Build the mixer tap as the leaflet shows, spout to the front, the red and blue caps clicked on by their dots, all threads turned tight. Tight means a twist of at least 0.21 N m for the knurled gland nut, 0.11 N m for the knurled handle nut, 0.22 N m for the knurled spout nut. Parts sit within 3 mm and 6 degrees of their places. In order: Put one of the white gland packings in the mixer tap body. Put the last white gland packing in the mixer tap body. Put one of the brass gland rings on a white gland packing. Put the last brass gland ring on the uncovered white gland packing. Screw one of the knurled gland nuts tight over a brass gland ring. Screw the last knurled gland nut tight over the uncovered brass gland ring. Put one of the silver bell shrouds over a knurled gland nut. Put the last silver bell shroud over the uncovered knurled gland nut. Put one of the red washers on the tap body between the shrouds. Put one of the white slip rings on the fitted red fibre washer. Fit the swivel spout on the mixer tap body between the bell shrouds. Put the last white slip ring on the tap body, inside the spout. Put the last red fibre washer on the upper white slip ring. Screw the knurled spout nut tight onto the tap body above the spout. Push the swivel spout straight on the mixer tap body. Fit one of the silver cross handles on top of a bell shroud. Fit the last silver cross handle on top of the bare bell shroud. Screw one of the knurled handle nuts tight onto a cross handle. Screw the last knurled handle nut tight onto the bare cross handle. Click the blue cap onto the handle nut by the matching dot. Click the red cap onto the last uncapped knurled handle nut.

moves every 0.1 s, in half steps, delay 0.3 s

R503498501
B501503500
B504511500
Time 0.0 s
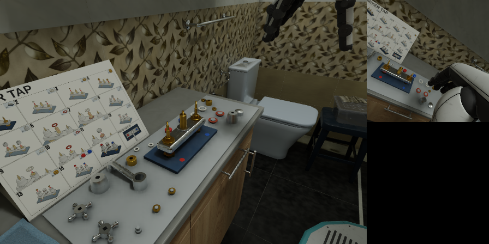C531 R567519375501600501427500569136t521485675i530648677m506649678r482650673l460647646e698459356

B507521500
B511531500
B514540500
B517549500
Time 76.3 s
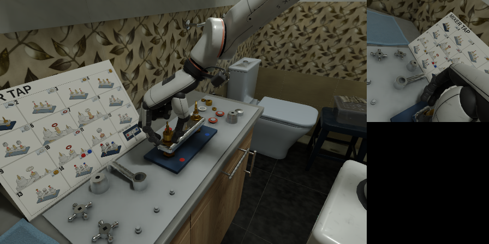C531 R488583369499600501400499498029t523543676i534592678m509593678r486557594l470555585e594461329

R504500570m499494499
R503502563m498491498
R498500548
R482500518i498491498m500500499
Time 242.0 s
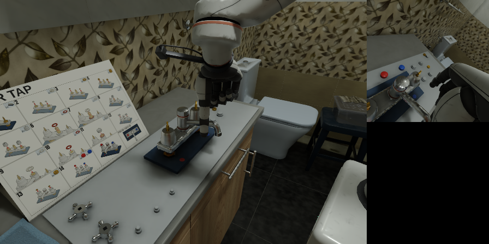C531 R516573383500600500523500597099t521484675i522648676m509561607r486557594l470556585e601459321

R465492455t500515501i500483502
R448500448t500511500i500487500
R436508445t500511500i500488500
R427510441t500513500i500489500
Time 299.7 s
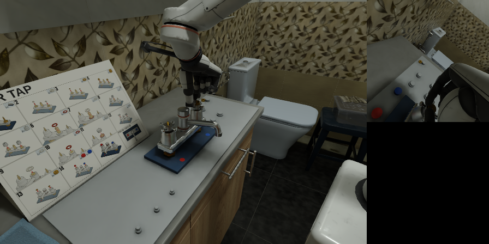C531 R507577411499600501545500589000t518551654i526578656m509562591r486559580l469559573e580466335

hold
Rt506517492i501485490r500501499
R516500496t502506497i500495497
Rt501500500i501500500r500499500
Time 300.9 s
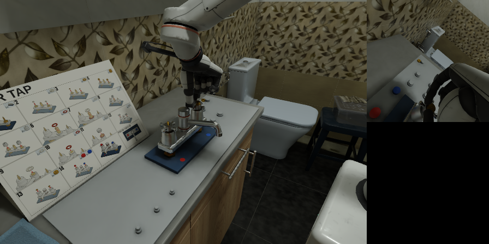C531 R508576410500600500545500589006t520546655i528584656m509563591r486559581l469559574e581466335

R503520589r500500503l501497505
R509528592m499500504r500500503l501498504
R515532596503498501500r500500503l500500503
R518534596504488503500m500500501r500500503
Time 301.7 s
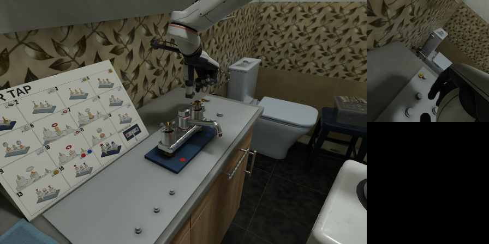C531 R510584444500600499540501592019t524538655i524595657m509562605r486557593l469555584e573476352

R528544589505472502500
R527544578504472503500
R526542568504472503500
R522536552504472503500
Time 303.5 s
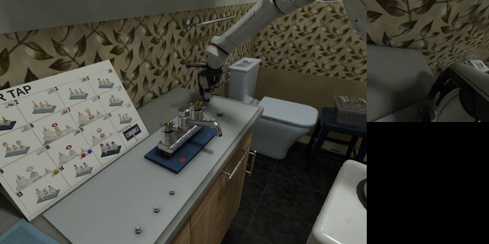C531 R521605480500600500488500599019t524538655i525595657m509562605r486557594l470555585e578487373

R503504496t501505500i500495500
R503510496
R503510496i500495500
R502506499t500502500i500495500
R502502499i501495500
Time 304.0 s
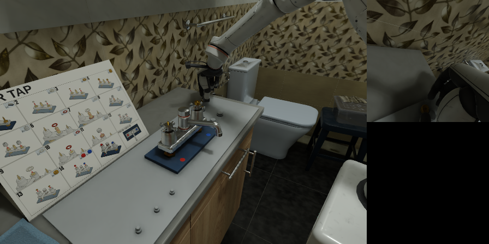C531 R521606480499600500488500599014t524542655i525592657m509562605r486557594l470555585e577487373

Rt500502500i501495500
Rt500503500i501495500
Rt500504500i500495500
Rt500504500i500495500
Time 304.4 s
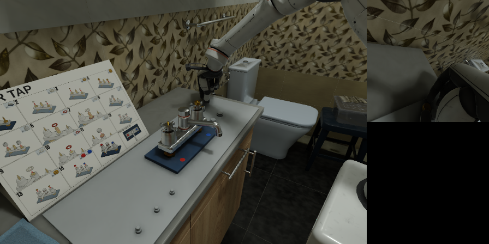C531 R521607480499600500488500599009t524544655i525586657m509562605r486557594l470555585e577487373

Rt500504500i500494500
Rt500499500i500499500
Rt500501498i500497498m500500499r500500499l500500499
Rt501503498i501496497m500500496r500500496l500501497
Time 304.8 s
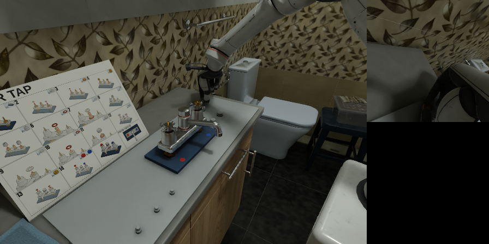C531 R521607480499600500488499599003t524548655i525582658m509562605r486557594l470555585e577487373

Rm500500495l501500496
Rt501506498i501495498m500500495r500500496l501501496
R501492497t501507498m500500495r500500496l501501496
R500482496i501494498m500500496r500500496
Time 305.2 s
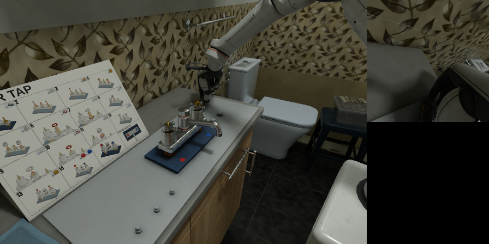C531 R521607480499600500488500599003t524547655i526581657m509562601r486557591l470556582e577487373

R498470488i501494497m500500496r500501496l500501497
R496460475500498500500t500506497m500500496r500501496l500501497
R490452458500486500500
R481446445500472500500m500500496r499501496l500501497
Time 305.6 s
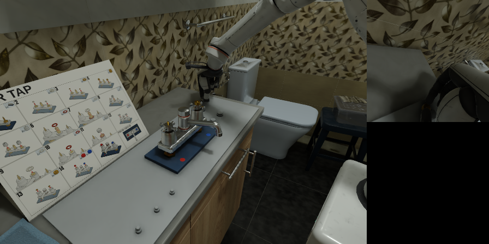C531 R521605479499600501488499599003t525548655i526581658m509562596r486557587l470557578e578487372

R473444431499466498500
R469446422499466498500m500501497r499501497l500501498
R464452417498466501500
R465458415498466501500m500502499r500502499l500501499
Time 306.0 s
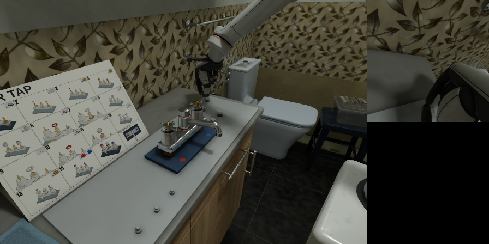C531 R518595470499600501475499597003t524547655i526581657m509562592r486558582l470558574e581479365

R461460412497464499500
R461462412496464500500
R463468411496466502500r500502499
R464472408496466502500
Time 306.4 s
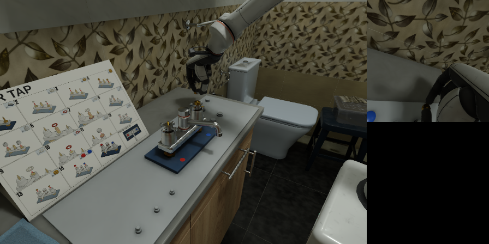C531 R509583450500600502448498585004t524547655i526581657m509564589r486560580l469560573e586469351

R463472407496466500500
R464474408496466500500
R466474407498466501500
R467476405498466501500
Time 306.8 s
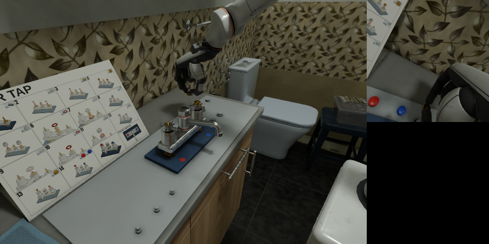C531 R501577430500600502428499569004t524547655i526581657m509564589r486561579l469560572e590465342

R468478404496466502500
R473482404496466500500
R476484402496464500500
R478488401496464502500
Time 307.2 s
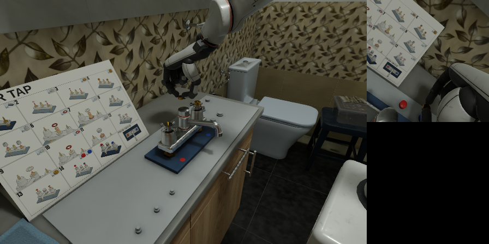C531 R494572410500600502413499549004t524547655i526581657m509564589r486561579l469560572e594462334

R482492408496466502500
R486498417496466500500
R490504433496466500500
R494510449496468502500
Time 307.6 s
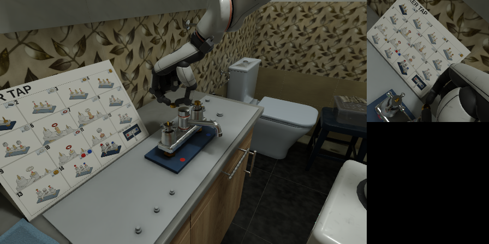C531 R489570389500600502403499525004t524547655i526581657m509564589r486561579l469560572e597460329

R498510470498474501500
R498508483498480501500
R499502494496488502500
R502500499
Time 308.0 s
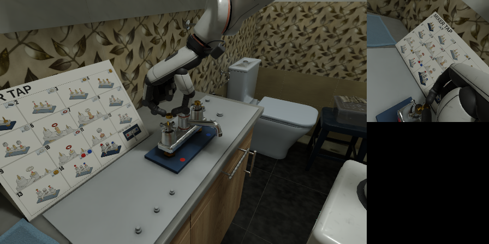C531 R487571378500600502400500504004t524547655i526581657m509564589r486561579l469560572e597460328

hold
hold
hold
hold
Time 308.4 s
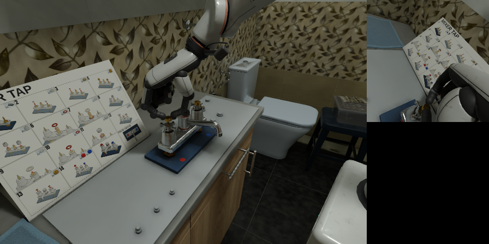C531 R487572377499600501400499497004t524547655i526581657m509564589r486561579l469560572e596461329

R504500500
R505500502
hold
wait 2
R498500501
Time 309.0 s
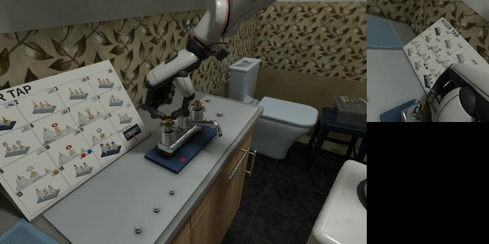C531 R487572377499600500400499497004t524547655i526581657m509564589r486561579l469560572e596461329

R496502502
R498502501
R500502500
hold
R501502502
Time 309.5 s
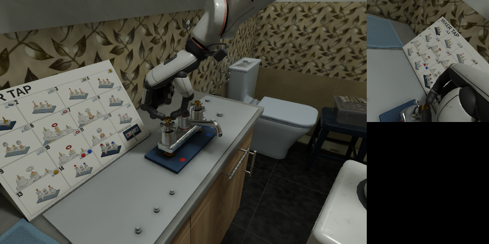C531 R486573377499600500400499497004t524547655i526581657m509564589r486561579l469560572e595461330

R502502499
hold
R504500498
R505500497
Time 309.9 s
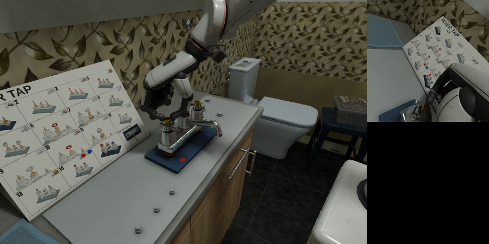C531 R486574377499600500400499497004t524547655i526581657m509564589r486561579l469560572e595461330

R504500500
R504502503
R503506501
R502508499
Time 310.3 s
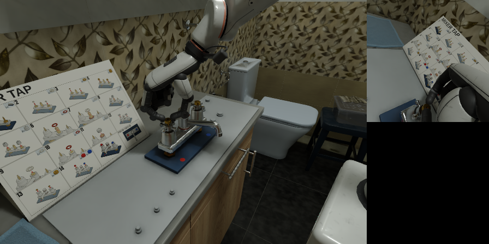C531 R486574377499600500400499497004t524548655i526581658m509564589r486561579l469560572e595461330

hold
Rt501504498i501495497
Rt501504499m500499501r499499501l501499501
Rt501503499i501496498m500499503r500499503l501499502
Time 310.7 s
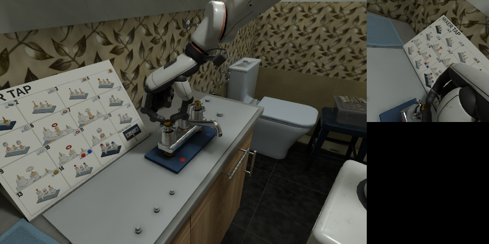C531 R486575377499600500400499497004t524548655i526581657m509564589r486561579l469560572e594461331

Rt501502499i501497498r500499502
Rt500501500i500499500m500501500r500501499l500501500
Rt500499500i500501500m500501498l500501498
Rt500498500r500501498
R503504501t500497500i500502500l500500499
R504504503t500497500i499503500m500500499
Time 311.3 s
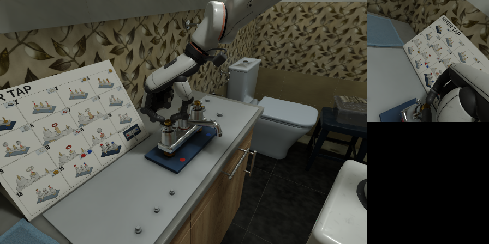C531 R486575377499600500400499497004t524548655i526582657m509564591r486561581l469559574e594461331

R506504503t500497500i499505500
R517502502t500499500i499504500
R524500503i500503500
R516500519
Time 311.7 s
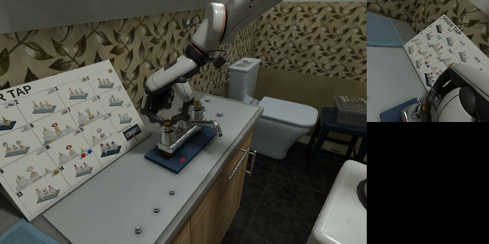C531 R487577378499600500400499497010t524544655i525585657m509564589r486561580l468560572e594461331

R503502532i501496499
R484502526499500498500i501494498
R470498507m500500501l501500501
R475496482t500501500i499500499m500499507r500498506l500500504
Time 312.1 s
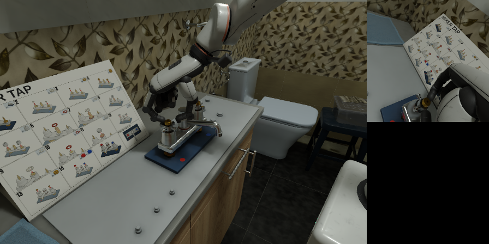C531 R489577381499600500400499497012t524544655i525590658m509564589r486561580l468560572e594462332

R490496463i499501500m500499508r500498505l501498505
R501496454i500501500m499500508r500497509l501497508
R507498453t504504499m499499507r500498507l502497505
R521500471t505506498m500500503r500498504l501498504
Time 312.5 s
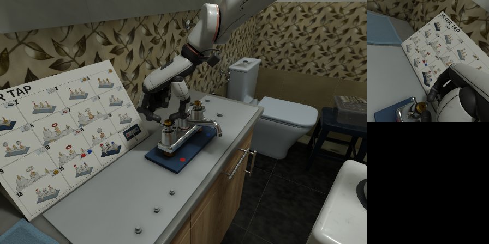C531 R484577379500600500400500497013t521542655i525588657m509563595r486559584l468559576e591462333

R535500493t502504499m500500503r500500502
R530498518t500501500m500500503r500500502l500500502
R515498537r500500503l500500502
R503500546m500500502
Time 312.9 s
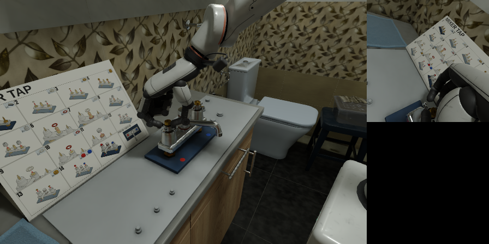C531 R488577373500600501400500497008t525546654i525588657m509563601r486557590l470555582e596461329

R499500550t499499500m500499502
R486502530i500494498l501500501
R470500507
R474498480i500499500
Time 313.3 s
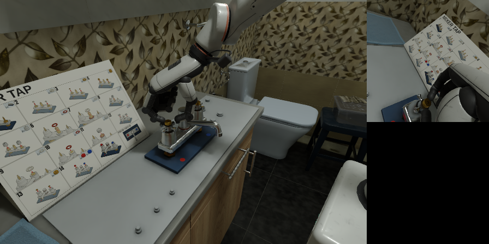C531 R489577381500600500400500496009t525546654i525590657m509562604r486557593l469555584e594462332

R490496463
R501496454
R507498453t504503499
R520500469t505506499
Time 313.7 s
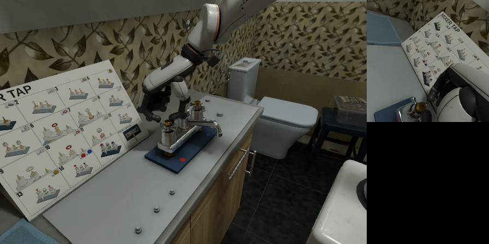C531 R484577380500600500400500497010t522544655i525588657m509561605r486557593l470555584e591463334

R535500493
R531498520t500501500
R514498536t499499500
R503500546
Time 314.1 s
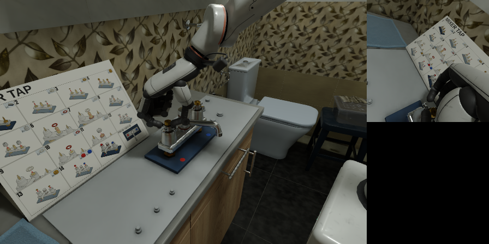C531 R488577373500600501400500497007t526546654i525588657m509561605r486557593l470555584e596461329

R499500555
R485502532
R470500507i500497499
R472498481i500499499
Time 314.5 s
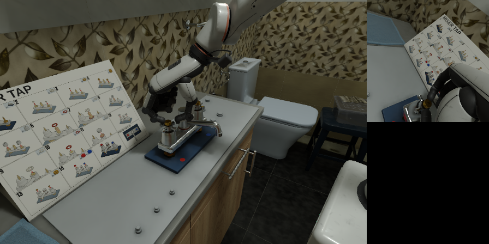C531 R489577381499600500400499496009t525545654i525590657m509561605r486557593l470555584e594462332

R490498463
R501498454
R507498453t504504499
R520500469t504506499
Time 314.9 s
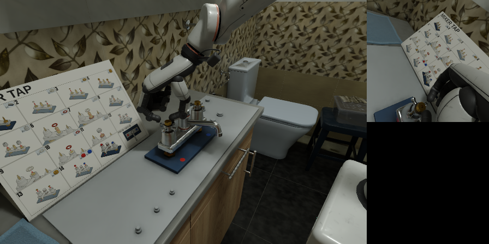C531 R484577380500600500400500497010t522543655i525588656m509561605r486557593l470555584e591463334

R535500493
R532498519t500501500
R515498537t499499500
R503500546
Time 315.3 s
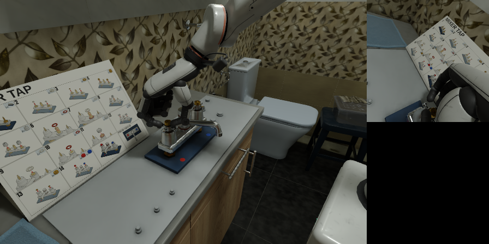C531 R488577373500600501400500497007t525546654i525588656m509561605r486557593l470555584e596461329

R497498555i499499500
R484502535i500496499
R470502507
R474498480i500499500
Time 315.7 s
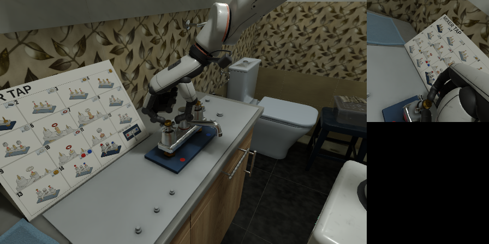C531 R489576381499600500400499496009t524546654i525590657m509561605r486557593l470555584e594462332

R490496463
R501496454
R507498453t504503499
R521500471t504505499
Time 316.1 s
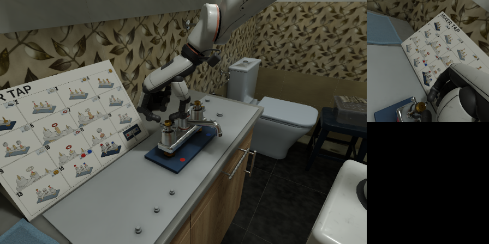C531 R484577379500600500400500497011t521542655i525588656m509561605r486557593l470555584e591462333

R535500493
R530500518t500501500
R512498532
R491500527t500499500
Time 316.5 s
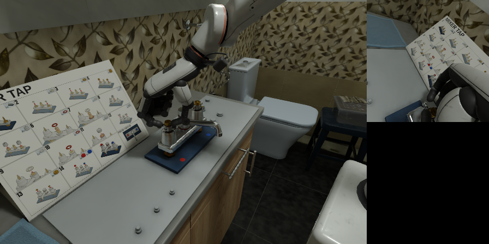C531 R489577373499600501400500497008t525546654i525588656m509561605r486557593l470555584e596461329

R481500521
R488500506t500499500
hold
hold
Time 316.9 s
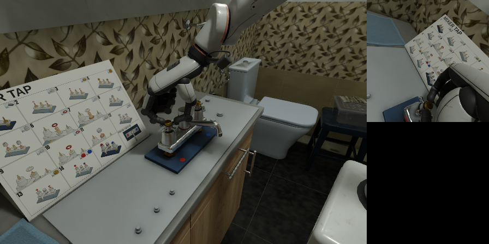C531 R487577378500600500400500497008t525545654i525589657m509561605r486557593l470555584e594461331

hold
hold
hold
R515498499
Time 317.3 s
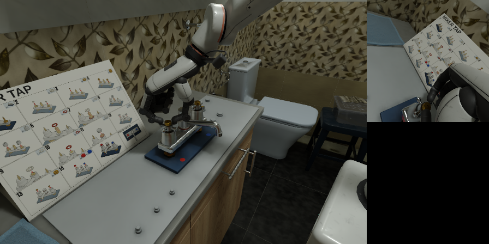C531 R487577378500600500400500497009t525545654i525588657m509561605r486557593l470555584e593462331

R524498503
R516498519
R502502530
R485502523i501495499
R469500505i500497499
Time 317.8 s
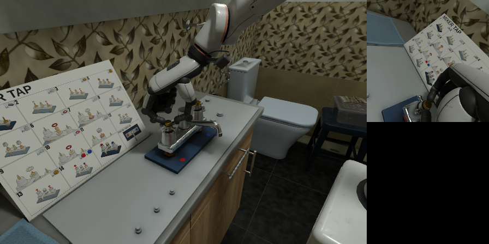C531 R489576378499600500400499497010t525545654i524592658m509561605r486557593l470555584e595461331

R475498482i500499500
R490498467
R500496457t501502500i500501500
R507498456t503504499
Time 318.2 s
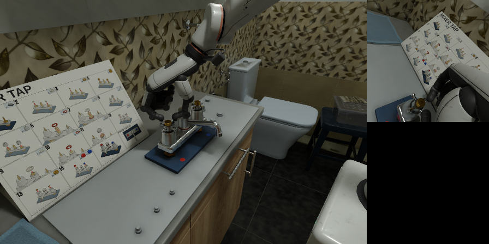C531 R485577381500600500400500497008t525545655i525587656m509561605r486557593l470555584e591463333

R521500471t504506499
R535500493t503505499
R530498518t500501500
R515498533t499499500
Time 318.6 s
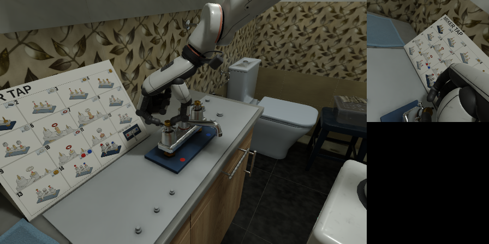C531 R485577374500600500400500497010t524544655i525588656m509561605r486557593l470555584e594461329

R504500543
R498500548i499496499
R482502527i500495499
R469500505
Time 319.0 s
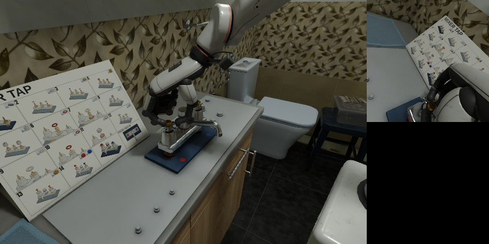C531 R489576377499600500400499496010t525546655i525592658m509561605r486557593l470555584e595461331

R475498482i500499500
R490496467
R502498456
R508500455t504504499
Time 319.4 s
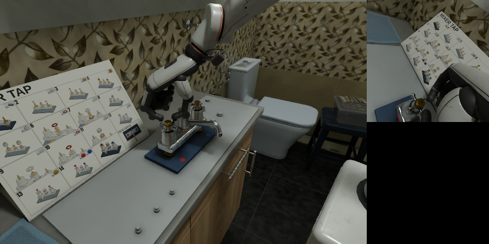C531 R485577381500600500400500497008t524545654i525588657m509561605r486557593l470555584e591463333

R521500471t505506499
R535500493
R530498518t500501500
R515498533t499499500
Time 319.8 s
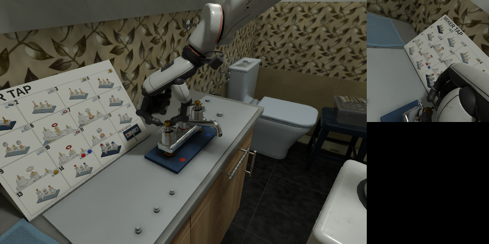C531 R485577374500600500400500497009t524544655i525588657m509561605r486557593l470555584e594461329

R502500544
R498500548
R485500528i500495498
R469498505
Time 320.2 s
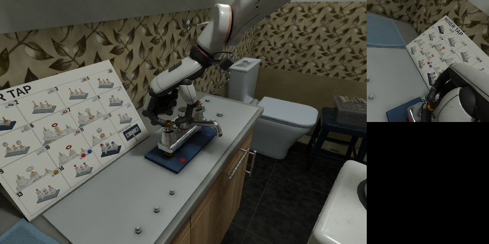C531 R489577377499600500400499496009t525546654i525592658m509561605r486557593l470555584e595461331

R473498482i500499500
R490498467
R502498456
R508500455
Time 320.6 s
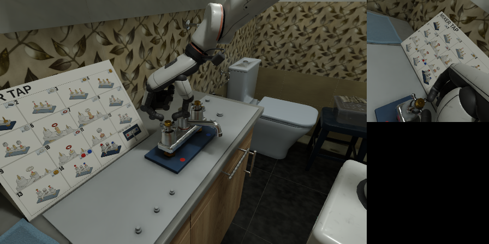C531 R485577381500600500400500497008t524545654i525588656m509561605r486557593l470555584e591463333

R521502471t505506499
R535500493
R532498517t500501500
R515496533t499499500
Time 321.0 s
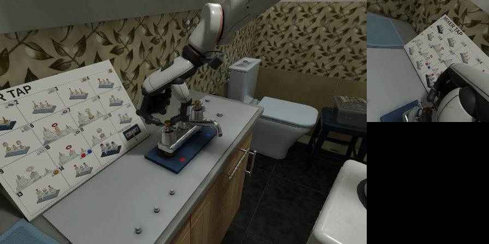C531 R485577374500600500400500497009t524544655i525588657m509561605r486557593l470555584e594461330

R502500544i500499499
R497500551
R483502529i500495498
R469500505
